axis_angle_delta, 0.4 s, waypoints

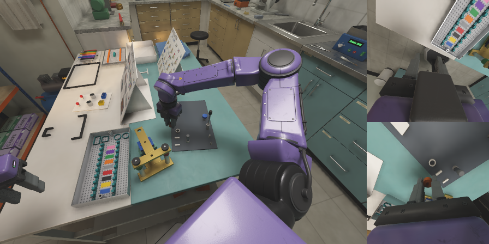R 483 -288 89, 0 0 -100, -92 -39 0, 22. L 453 186 201, 0 0 -100, -16 -99 0, 42. Base. Head -40 49. Camera 109 -51 600, 51 -42 -75, -64 -77 0

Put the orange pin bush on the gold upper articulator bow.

right position: 2.1 9.8 6.7; rotation: 0.59 0.73 0.35 0.2; gripper: 1.7
left position: 0.0 0.1 0.0; rotation: -0.89 -0.35 0.29 0.1
base: 0.0 0.0 0.0
head: 0.1 0.0
